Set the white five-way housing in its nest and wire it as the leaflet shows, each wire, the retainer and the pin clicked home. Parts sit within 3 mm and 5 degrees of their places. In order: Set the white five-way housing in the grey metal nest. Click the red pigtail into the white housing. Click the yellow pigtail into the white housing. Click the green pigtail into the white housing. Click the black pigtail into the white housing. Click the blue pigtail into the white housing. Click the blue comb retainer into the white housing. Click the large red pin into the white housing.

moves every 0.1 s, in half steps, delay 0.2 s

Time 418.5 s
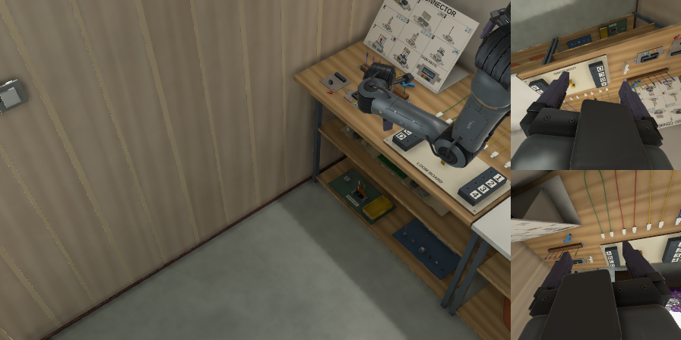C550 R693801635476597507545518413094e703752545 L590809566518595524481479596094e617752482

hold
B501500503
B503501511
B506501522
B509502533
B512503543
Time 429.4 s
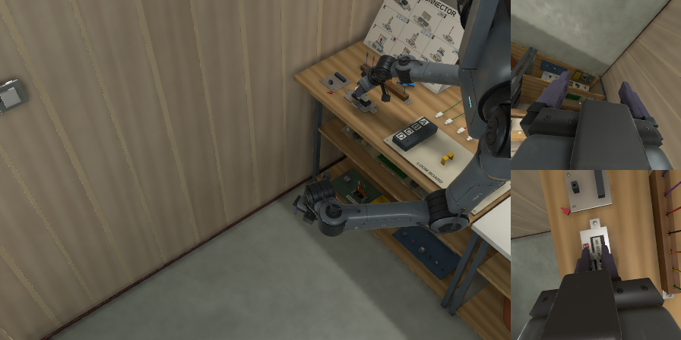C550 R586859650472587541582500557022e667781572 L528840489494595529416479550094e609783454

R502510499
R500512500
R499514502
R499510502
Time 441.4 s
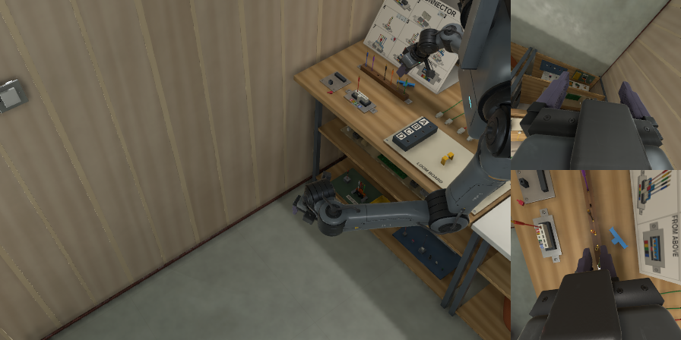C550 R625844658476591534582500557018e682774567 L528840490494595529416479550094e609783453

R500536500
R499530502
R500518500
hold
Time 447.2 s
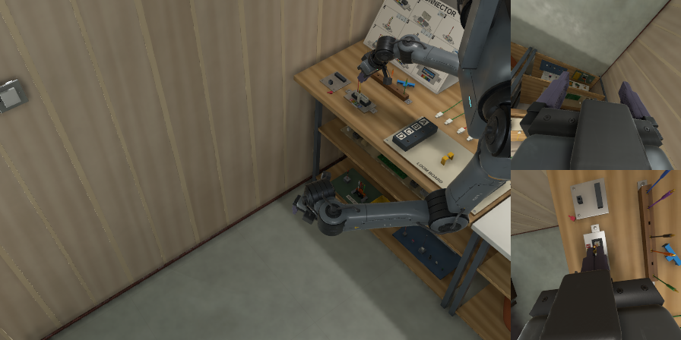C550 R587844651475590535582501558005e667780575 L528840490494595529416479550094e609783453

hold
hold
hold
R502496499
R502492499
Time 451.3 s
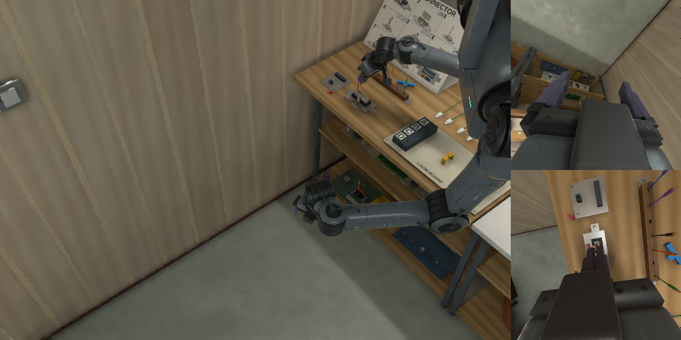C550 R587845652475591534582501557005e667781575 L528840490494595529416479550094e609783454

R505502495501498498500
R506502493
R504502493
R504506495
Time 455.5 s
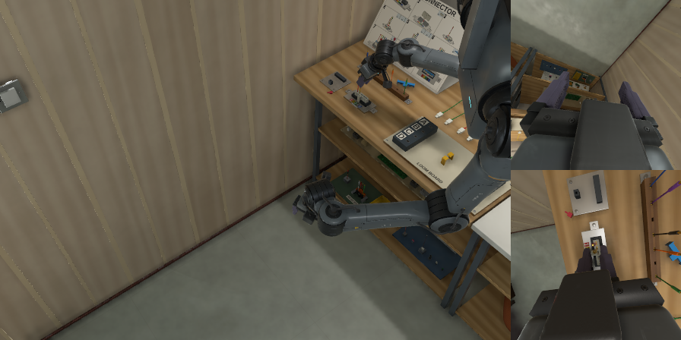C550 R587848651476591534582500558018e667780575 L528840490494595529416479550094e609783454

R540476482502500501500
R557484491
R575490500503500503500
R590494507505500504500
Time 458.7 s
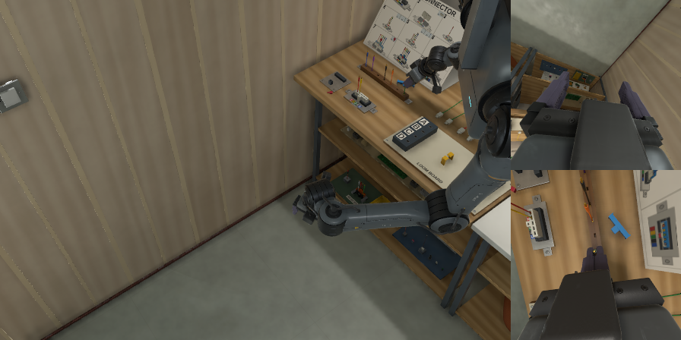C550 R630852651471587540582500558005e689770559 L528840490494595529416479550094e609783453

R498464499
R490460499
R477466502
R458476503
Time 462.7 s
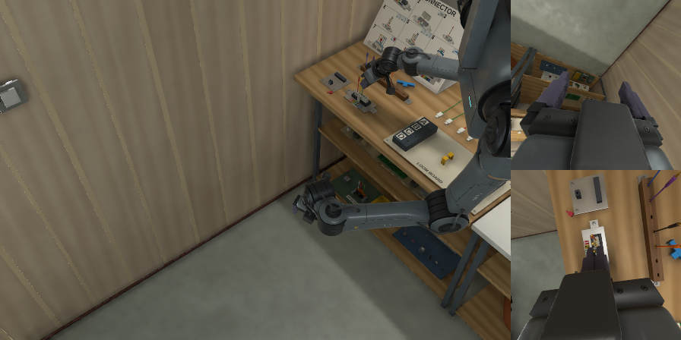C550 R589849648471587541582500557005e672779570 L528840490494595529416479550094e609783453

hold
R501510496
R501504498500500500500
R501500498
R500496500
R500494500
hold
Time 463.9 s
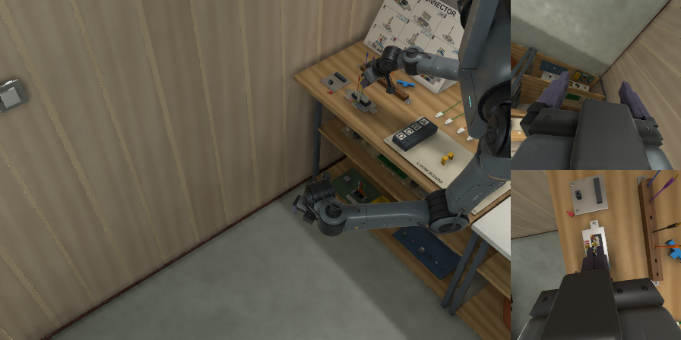C550 R589848648471587541582500557005e672779570 L528840490494595529416479550094e609783453

hold
hold
hold
hold
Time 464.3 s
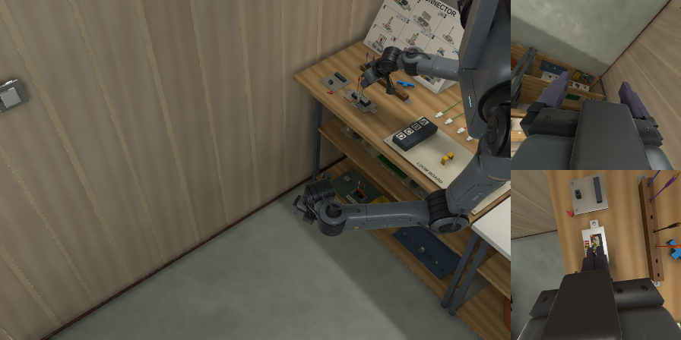C550 R589849648471587541582500557005e672779570 L528840490494595529416479550094e609783453

hold
R501498498
R509488492
R518476487
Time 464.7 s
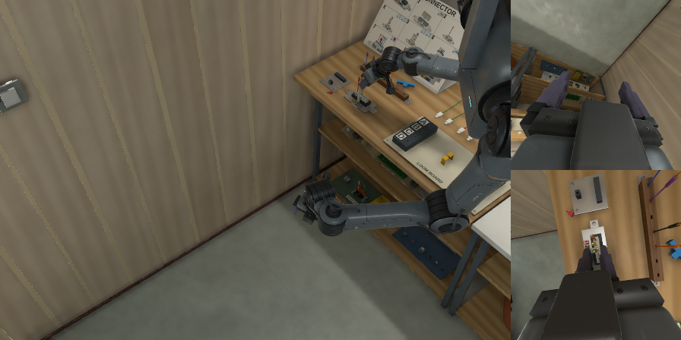C550 R589848648471587541582500557018e672779570 L528840490494595529416479550094e609783453

R528476496
R534482514498500499500
R541486539497500497500
R550492558495500496500
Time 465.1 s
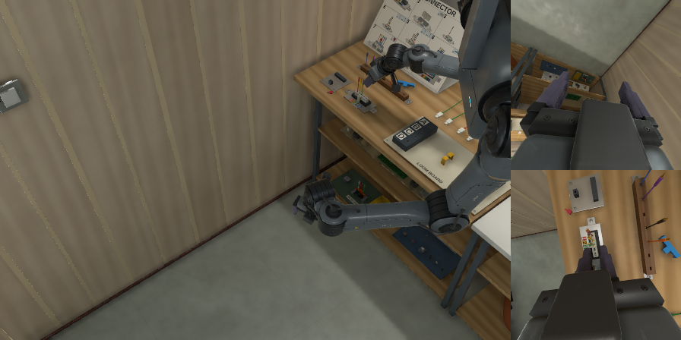C550 R594844647471587541582500557018e675778567 L528840489494595529416479550094e609783453

R557494570495500496500
R558494573493500496500
R555496570493500496500
R549498562495500496500
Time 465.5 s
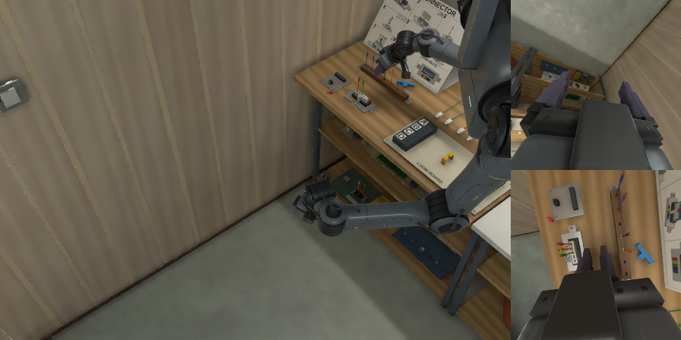C550 R607842662474589537582500558018e673778574 L528840490494595529416479550094e609783453

R534508541
R519516522
R506514508
R501504502501500498500
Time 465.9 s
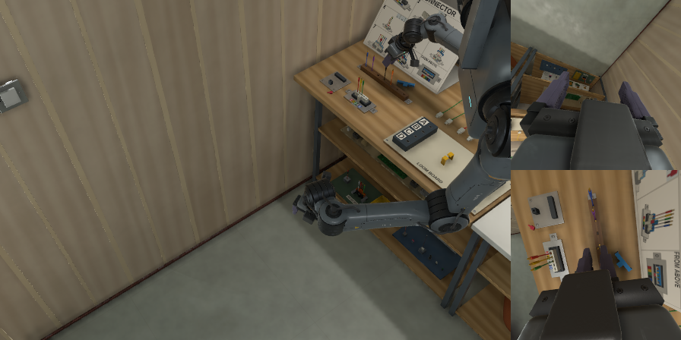C550 R614843672475591534582500558018e672777581 L528840490494595529416479550094e609783453

hold
R500500500
R501504498
R501516498
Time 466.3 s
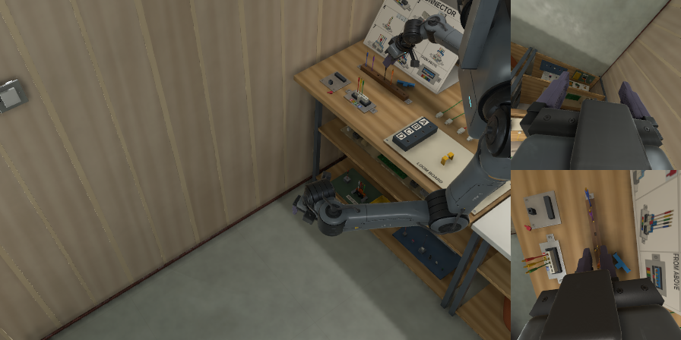C550 R615844673476591535582500558018e672777582 L528840490494595529416479550094e609783453

R500530500
R500534500
R500530500
R500516500
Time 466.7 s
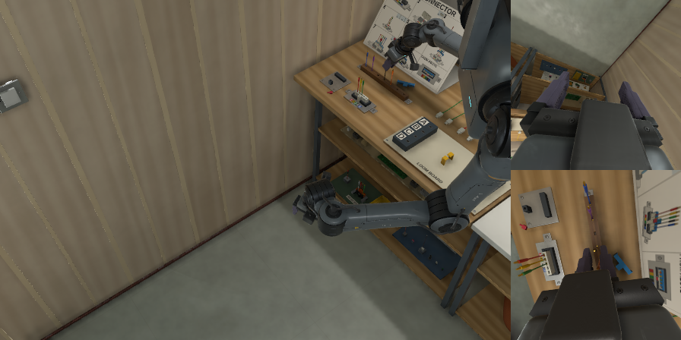C550 R615850672476591534582500558018e672777582 L528840490494595529416479550094e609783453

R500504500
hold
R500500500500500500482
hold
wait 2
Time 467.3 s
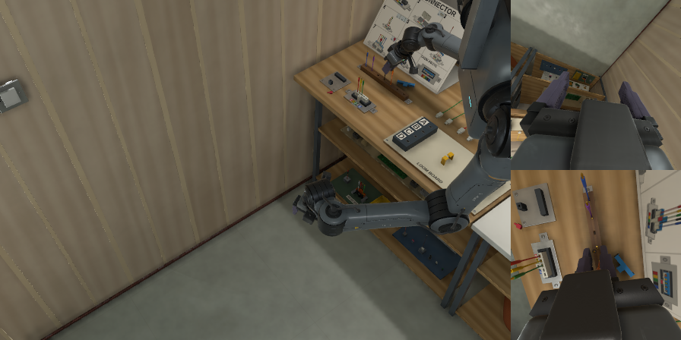C550 R615852672476591535582500558018e672777582 L528840490494595529416479550094e609783453

hold
hold
hold
hold
R500496500
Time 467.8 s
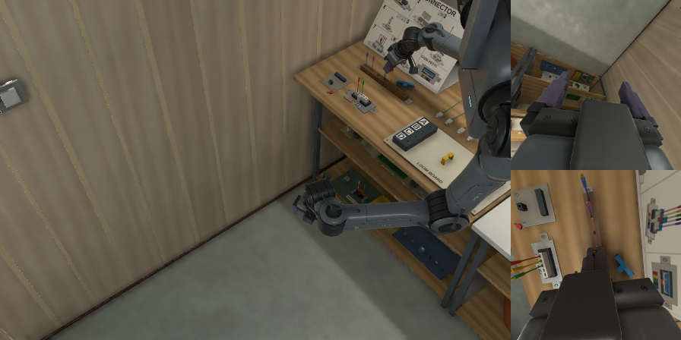C550 R615852672476591535582500558005e672777582 L528840490494595529416479550094e609783453

R500480500
R501462498
R492458491
R481466478
R467478462
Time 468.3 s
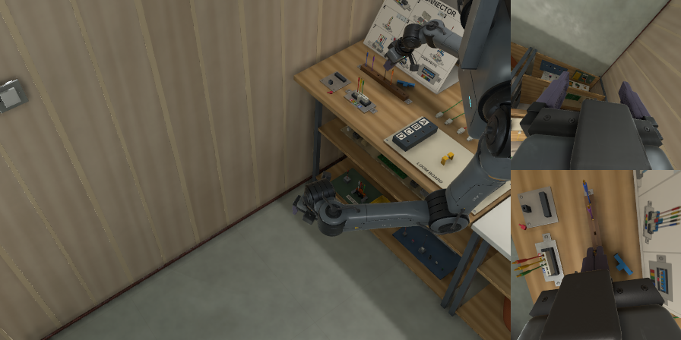C550 R615847672476591535582500558005e672777582 L528840490494595529416479550094e609783453

R455490446
R444496432
R438496426
R441500431
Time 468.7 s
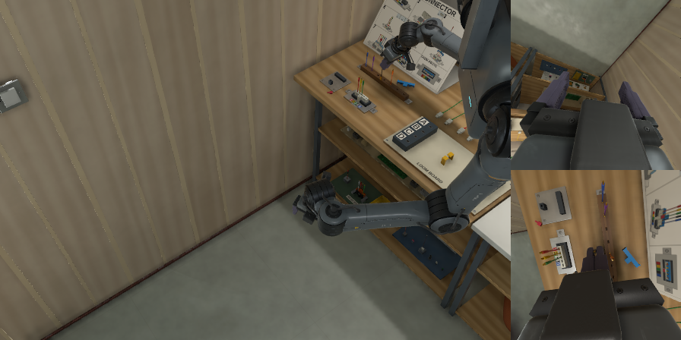C550 R606842662476591535582500558005e671779574 L528840490494595529416479550094e609783453

R447504443
R460506459
R468508472
R483508487
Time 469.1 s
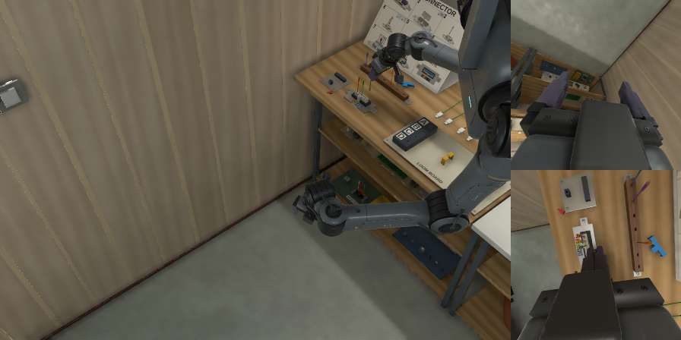C550 R595842649476591535582500557005e672779570 L528840489494595529416479550094e609783453

hold
hold
hold
hold
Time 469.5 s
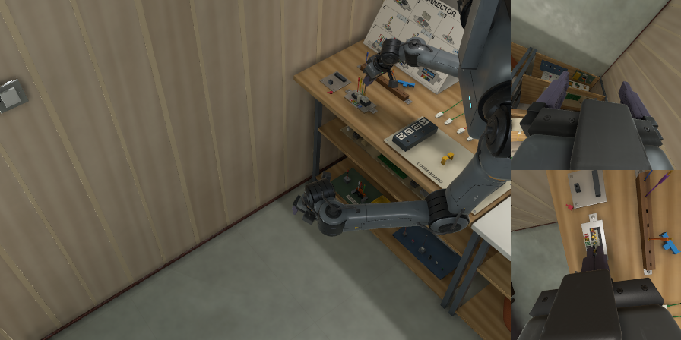C550 R591843646476591535582500558005e672779570 L528840490494595529416479550094e609783453

R500502500
R500504500
R501506498
R500508500
R500510500
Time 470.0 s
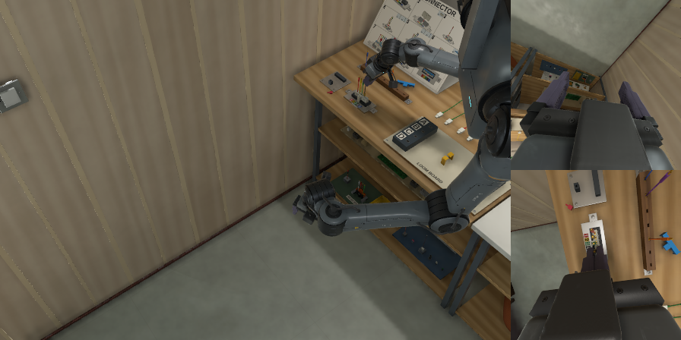C550 R591844645476591534582500558005e672779570 L528840490494595529416479550094e609783453

R500512500
R500512500
R500510500
R500510500e504498509
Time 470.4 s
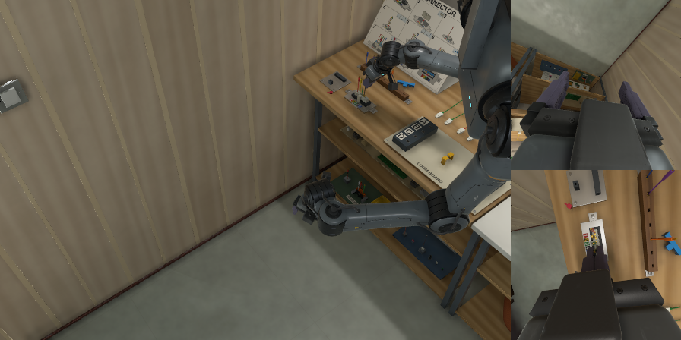C550 R591846646476591535582500558005e672779571 L528840490494595529416479550094e609783453

R500508500
R500504500
hold
hold
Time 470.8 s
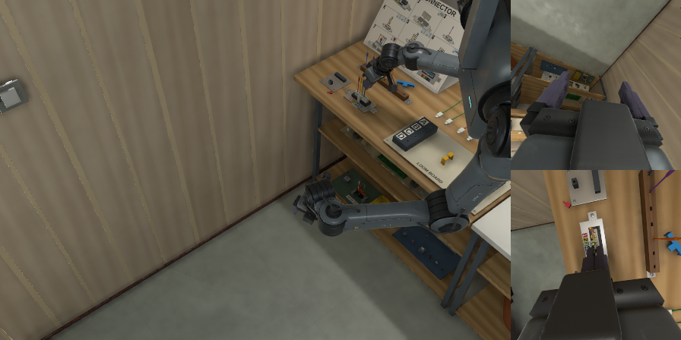C550 R591848646476591535582500558005e673779572 L528840490494595529416479550094e609783453

hold
R501504498
R501508498498498499500
R503510497
R504514495499500498500
R504516493
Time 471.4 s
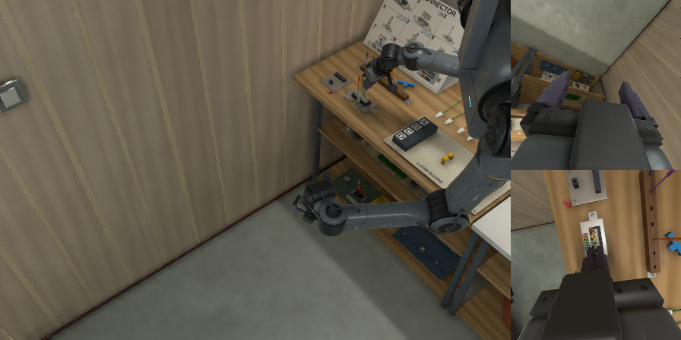C550 R591848646476591534581500558005e672779572 L528840490494595529416479550094e609783453

hold
R504516493
hold
hold
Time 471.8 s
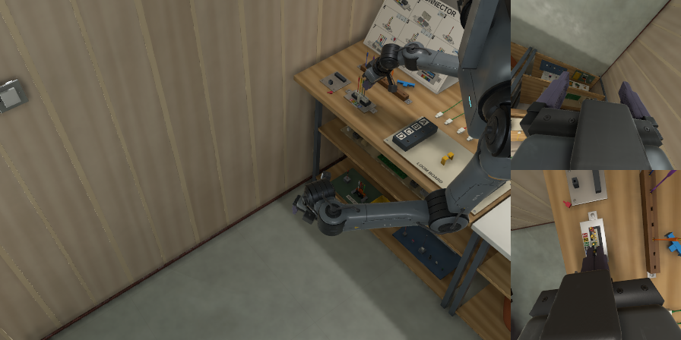C550 R591848646476591535581499558005e673779572 L528840490494595530416479550094e609783453

R502510494
R501504498498500499500
R501500498
R500496500500500500500
R500494500
hold
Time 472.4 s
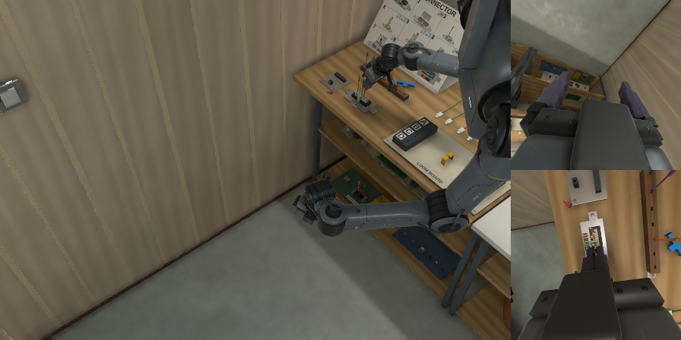C550 R591848646476591534581500558005e672779572 L528840490494595529416479550094e609783453

hold
hold
R500504500
R500506500500500500513
hold
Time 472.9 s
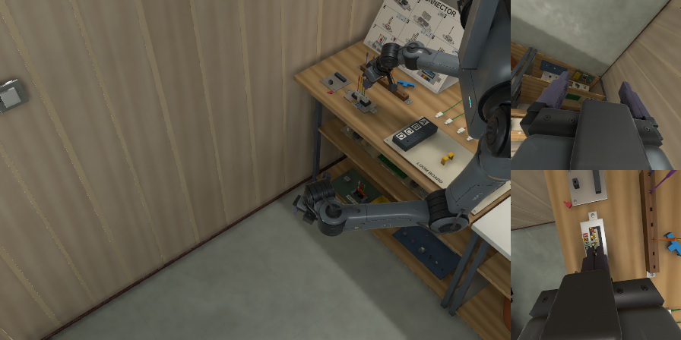C550 R591847646476591534581499558005e673779572 L528840490494595529416479550094e609783454

hold
hold
hold
hold
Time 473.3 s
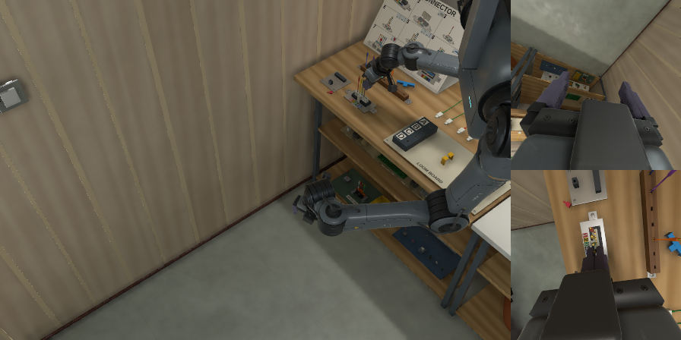C550 R591848646476591534581499558007e672779572 L528840490494595529416479550094e609783453

R501498498
R509484490
R518468487
R517462505
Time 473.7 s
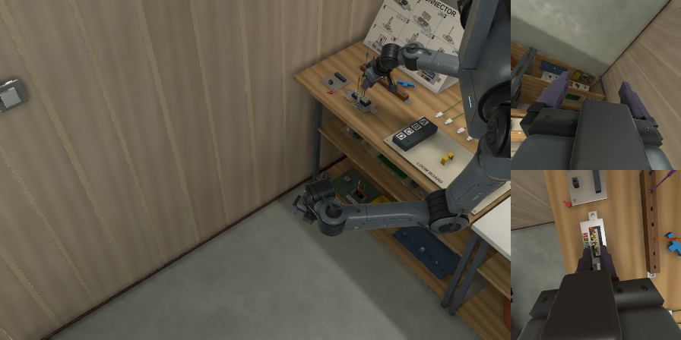C550 R591847645476591534581499558018e673778571 L528840490494595529416479550094e609783453

R512462530
R508468560
R509478584
R509486598
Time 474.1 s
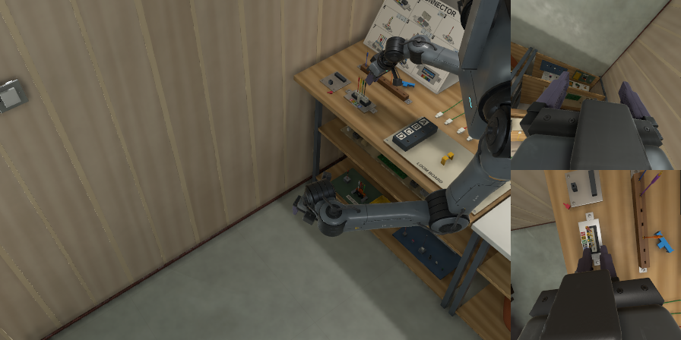C550 R594839649476591535581499558018e670780570 L528840489494595529416479550094e609783453

R510494603
R512500605
R512504603500502500500
R509510598
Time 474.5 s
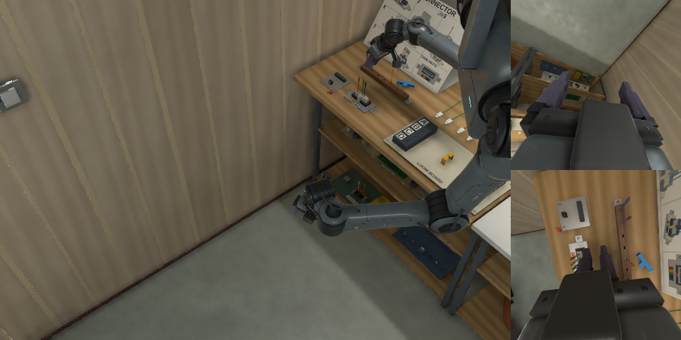C550 R597837670476591534581500558018e661780585 L528840490494595529416479550094e609783453

R510520590
R509530565
R504534537
R502522513
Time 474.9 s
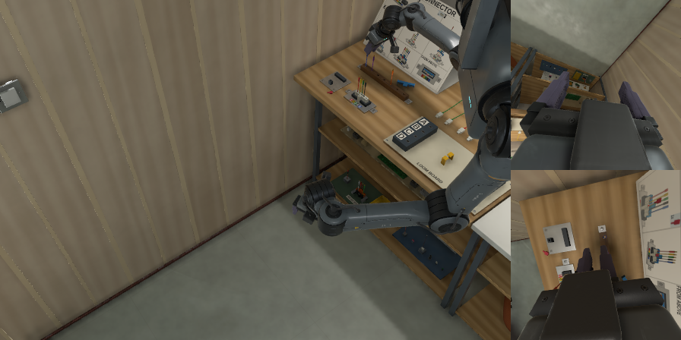C550 R599840692476591534582500558018e656775600 L528840490494595529416479550094e609783453

R501506502
hold
hold
R500516500
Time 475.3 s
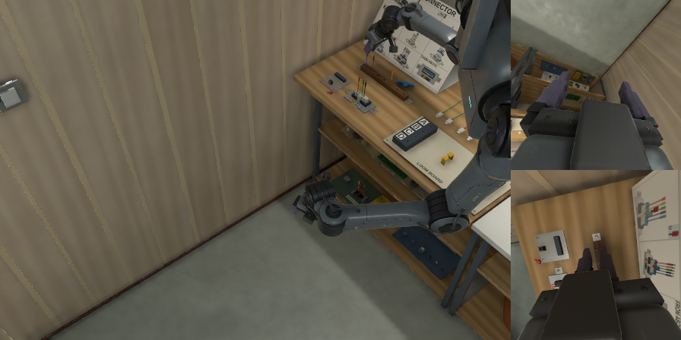C550 R599844695476591534582500558018e655774602 L528840490494595529416479550094e609783453

R500532500
R501534498
R501530498
R501518498
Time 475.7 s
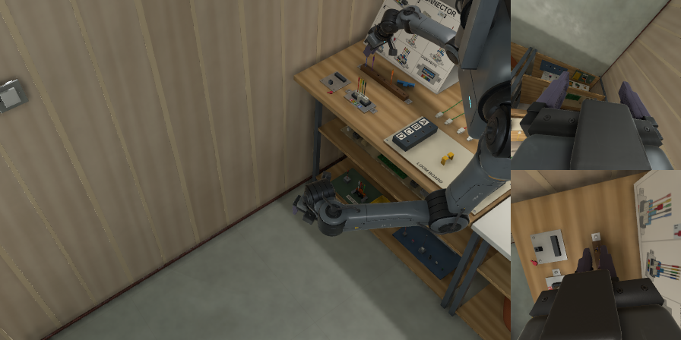C550 R599849695476591535582500558018e655774603 L528840490494595529416479550094e609783453

hold
hold
R500500500500500500482
hold
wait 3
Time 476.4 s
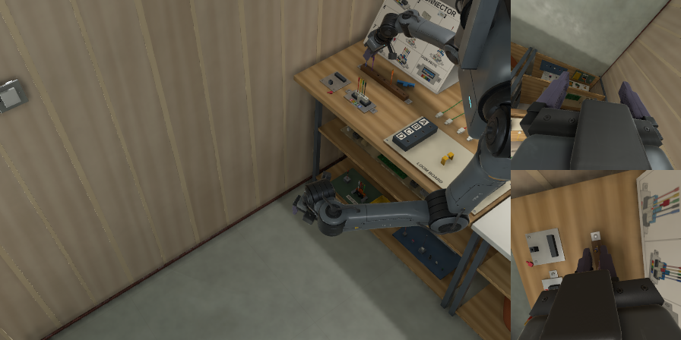C550 R599852694476591535582500558018e654774603 L528840490494595529416479550094e609783453

hold
R500496500
R500480500
R501466498
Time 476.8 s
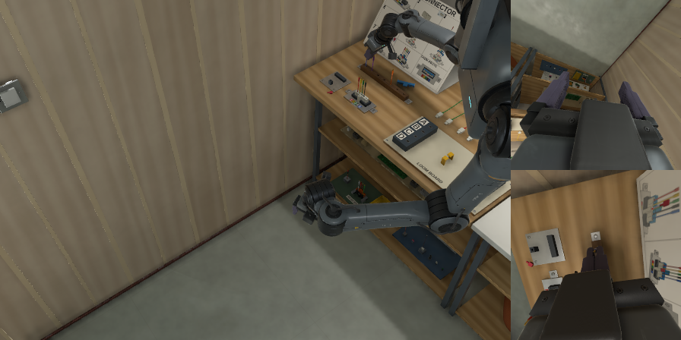C550 R599852694476591535582500558005e654774603 L528840490494595529416479550094e609783453

R501462490
R500466477
R498476456
R496488434
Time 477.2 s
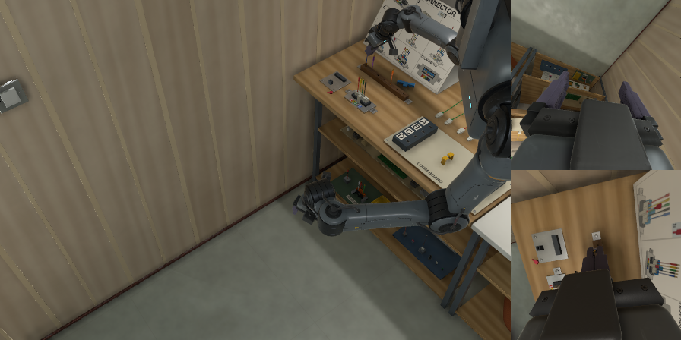C550 R599845693476591535582500558005e656775601 L528840490494595529416479550094e609783453

R494496417
R495498409
R495498407
R495498407
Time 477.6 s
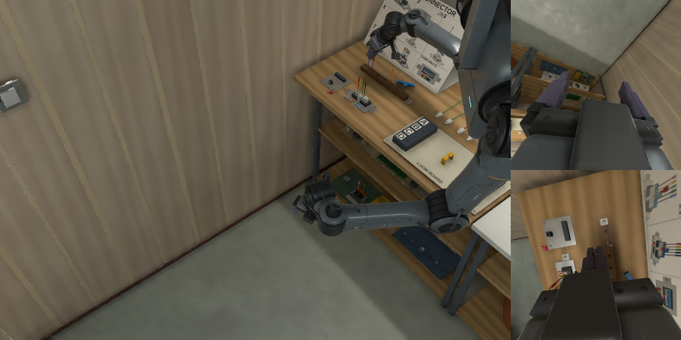C550 R599842680476591535582499558005e660779590 L528840490494595529416479550094e609783453

R495498407
R493500409e539494444
R488502424
R485504442
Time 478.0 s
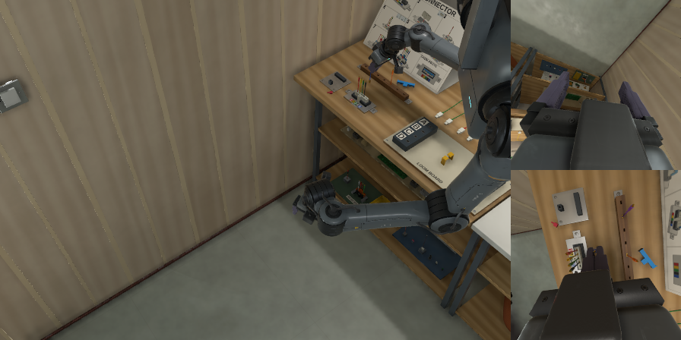C550 R598841659476591535582500558005e668780574 L528840490494595529416479550094e609783453

R479508459
R477510473
R487506488
R497502497
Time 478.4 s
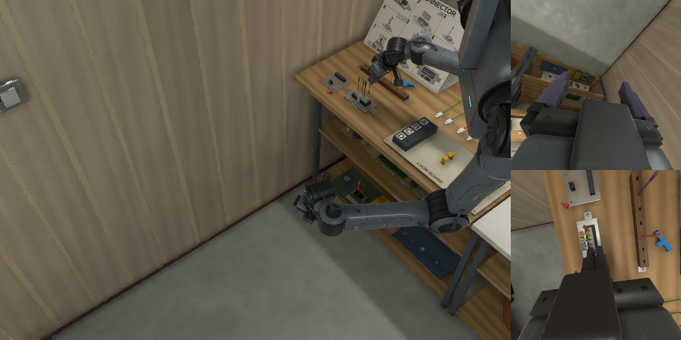C550 R594842644476591535582500558005e674779568 L528840489494595529416479550094e609783453

hold
hold
hold
R500504500
R500506500499500502500
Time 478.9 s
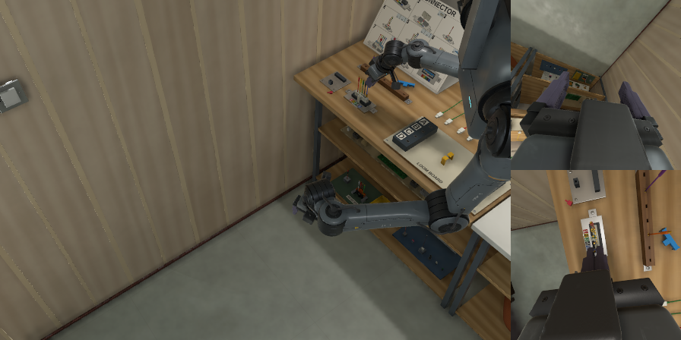C550 R593843643476591535582500558005e674779568 L528840490494595529416479550094e609783453

R500508500
R499510502
R499510502
R500512500
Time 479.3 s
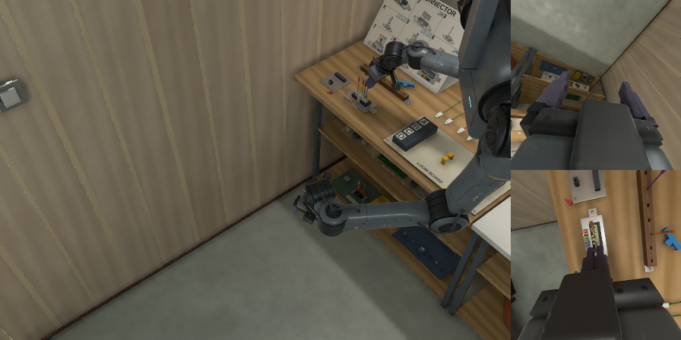C550 R593845643475591535582500558005e674779568 L528840490494595529416479550094e609783453

R501510498
R500510500
R500510500
R500508500
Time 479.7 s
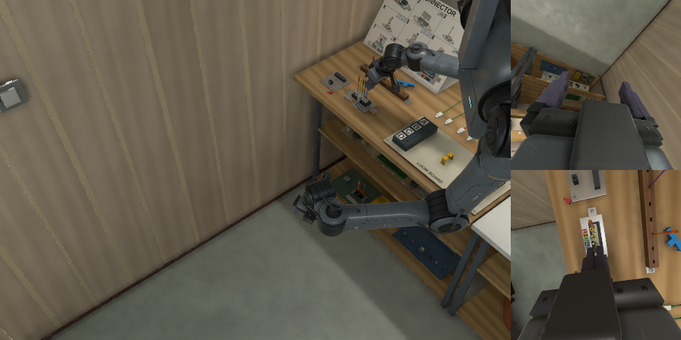C550 R593847643475591534582500558005e674779568 L528840490494595529416479550094e609783453

hold
hold
R501506498498500499500
R501508498
R501512496499500498500
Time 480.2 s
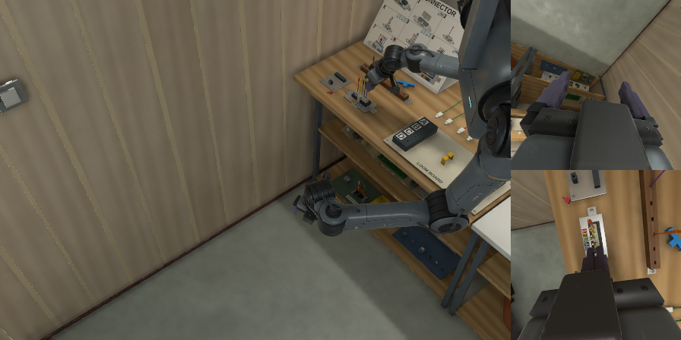C550 R593848643475591534582501558005e674779569 L528840490494595529416479550094e609783453

R504514495
R504516493
R504518493496500499500
hold
